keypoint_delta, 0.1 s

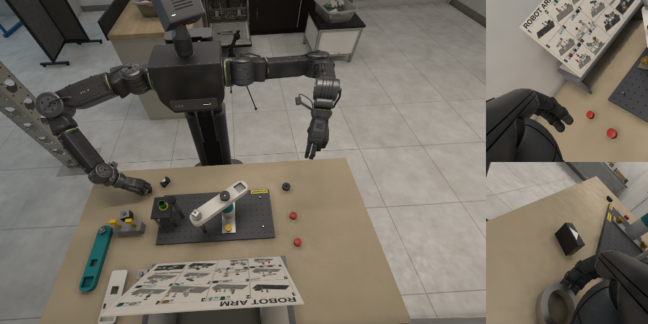R -491 899 495, 0 100 0, 100 0 5, 42, tips 13 11 105, 20 66 105, 6 65 105, -8 34 51, -18 33 46. L 213 609 492, 1 100 0, 20 0 98, 51, tips 13 -8 105, 20 -71 105, 5 -71 105, -8 -34 55, -18 -33 50. Base. Camera 899, -2 81 59, 100 3 0

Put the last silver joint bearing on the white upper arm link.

R500494500515500500485500498t502520496i499491498m499490498r500500499l500500499 Lt500500500i500499500m500499500r500500500l500500500 B500500500
